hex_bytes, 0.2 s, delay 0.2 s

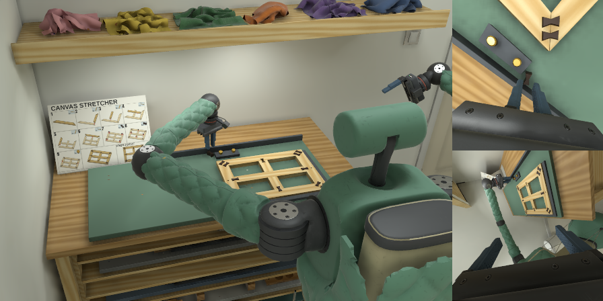R 652 807 1591, -84 50 -19, 51 86 3, 110. L -66 1086 1710, 0 100 0, -73 0 -68, 21. Base. Camera 1168, 0 55 84, 100 0 0

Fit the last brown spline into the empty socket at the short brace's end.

8067FF80580080080000080180084E800800800CFE800800800
